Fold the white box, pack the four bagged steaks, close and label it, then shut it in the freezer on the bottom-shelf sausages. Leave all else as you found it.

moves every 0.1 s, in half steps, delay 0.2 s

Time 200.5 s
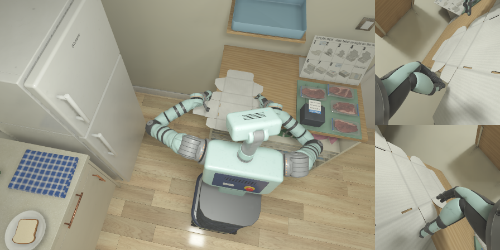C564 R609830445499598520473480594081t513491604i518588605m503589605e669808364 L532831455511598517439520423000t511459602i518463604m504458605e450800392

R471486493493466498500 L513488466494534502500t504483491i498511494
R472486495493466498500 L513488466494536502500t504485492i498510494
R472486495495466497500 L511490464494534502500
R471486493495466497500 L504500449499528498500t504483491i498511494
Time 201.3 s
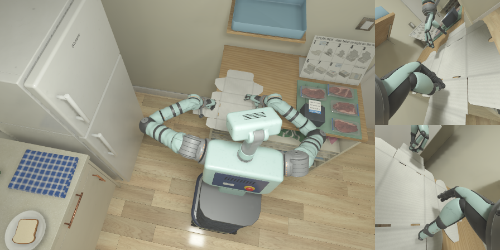C564 R595826443497599510428491568081t513490603i518589604m503590605e668797375 L535832434517598508412519456000t511457601i517464603m502459605e442792386

R471486493493466498500 L486530407504512486500
R472486495495466497500 L489530410505510488500i498515490m501512493
R474488494495466497500 L490530411504510489500t506478485
R472488492495466497500 L489528410502510487500
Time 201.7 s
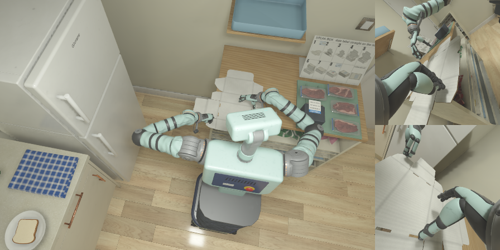C564 R589823441498600505412495547081t513490603i518589604m503590605e664793381 L533839413528595511411530465000t512455600i517466602m504459605e435794369

R472486495495468497500 L489528413504510486500
R476488494496474498500 L492522428504508489500
R482490494496480498500 L496514449502506493500
R492494496499488498500 L499506474
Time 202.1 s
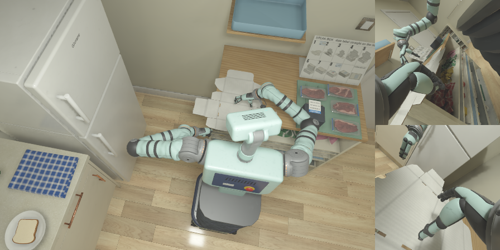C564 R583821440499600501403499525081t513490603i518589604m503590605e658790387 L531845395538592512413540472000t512455600i517466602m504459605e431791356

L501500492500502500500
R502498499500500500500
hold
Lt504483489i498512493m501508495
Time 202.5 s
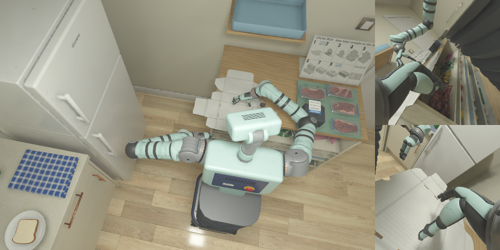C564 R581821440500600500402500520081t513490603i518589604m503590605e657789389 L531846392539591512413541474000t512455600i517466602m504459605e430790355

Lt510479487i499500500m500503498
L502498499t521475484i503470507m499483506
Lt529470479i505440500m500448504
Lt535467472i507418481m500423487
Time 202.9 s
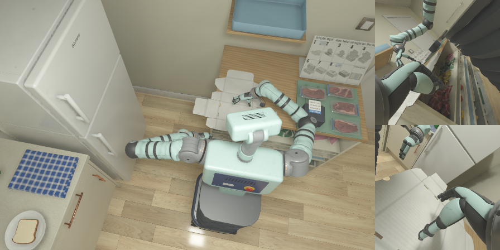C564 R581821440500600500402500520081t513490603i518589604m503590605e657789389 L531846392539591512412541474000t512453600i517464603m504456606e430790356

Lt533469467i505433479m500433480
Lt513478472i499465478m500461480
Lt503488484m500486489
Lt499494492i499494493m500493493
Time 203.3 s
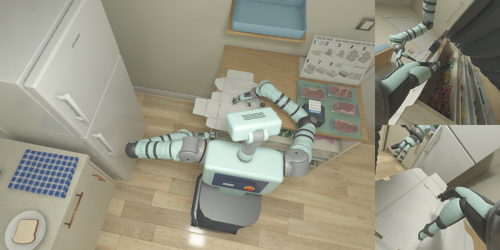C564 R581821440500600500402500520081t513490603i518589604m503590605e657789389 L531846392539591512412541474023t548418569i524386588m503379594e430790356

R502502499 L503502497t499498498
R501530502 L514528501500502500500t499500500i500497498m500496495
R502560506500502500500 L528554505502506499500t500501501
R502576509 L541562520500508497500
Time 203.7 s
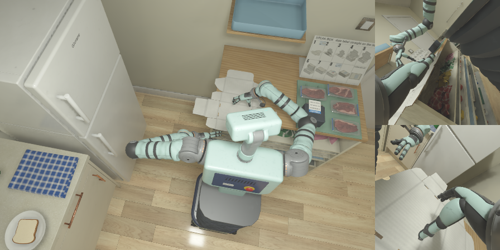C564 R581824440500600500402500520081t513490603i518589604m503590605e656791388 L532849392539591511412541474024t547412562i523380581m503373587e431793356

R501580507 L545556535500506497500t500500501i499500500
R501562504 L534532531t499500500
R502536499 L518508519
R500514494 L508498506i500500499
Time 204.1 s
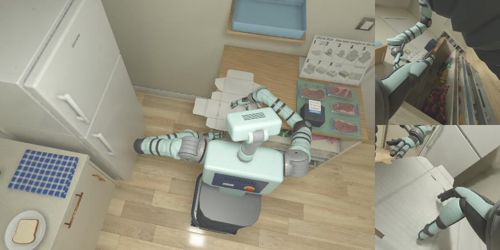C564 R581840442500600499402500521081t513490603i518589604m503590605e653800385 L540861399541590510412543478025t547413563i522380582m504371585e439803367

hold
Rm501499502 Li501500500
Rt501499500m502498502 Li500501500
Lt500499500
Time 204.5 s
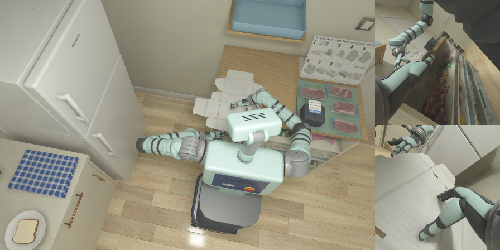C564 R581841442499600501402498521081t512490603i518589604m502591604e653801385 L541861400541591510412542478024t546413562i522382584m504371585e440804368

Rm502498502
L498486504500504500500i501497496
L499466514500510503500i501496495
L501442523498510507500m500500501e495458544
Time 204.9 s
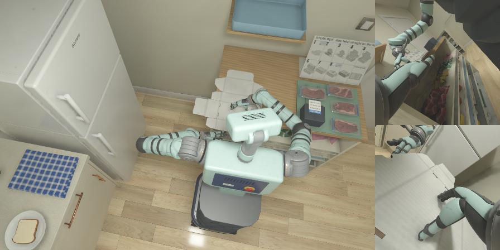C564 R581841442498600501402498521081t513489603i518589604m503590605e653801385 L541860400541590510412543480022t546412562i522384587m504371586e439802370

R500508497m502498502 L501416528496508517500m498500500
L501406536495504525500t501500500i500497496m497499499
Rm503498501 L506414547495500528500m496500499
L512430558493496529500m496497497
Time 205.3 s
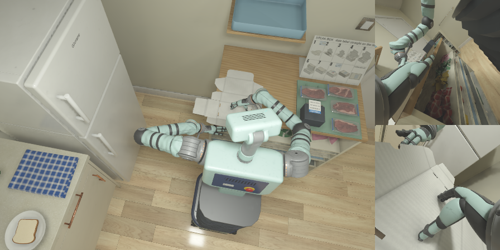C564 R581841442498600501402498521081t513489603i518589604m503590605e653801385 L540845406531595506406531485022t546412562i522382585m506374589e438793379

R502510496498500494500 L516446565493492529500t501500500m496496496
L518466561494486526500i500501500m495496495
L520486551494478524500t499500500i500498497m494494493
Rm502498502 L517496538497478518500t501500500m494494493
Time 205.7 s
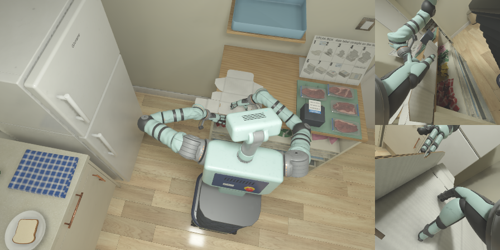C564 R581841442498600501402498522081t513489603i518589604m504590605e653801384 L542834419509600502403509479022t548413562i522382585m507373589e446787395

Rt500501500 L510500521498486510500t499500500m493496495
Rm502497502 L504500507m493499498
hold
L500498500501498502500m494502501
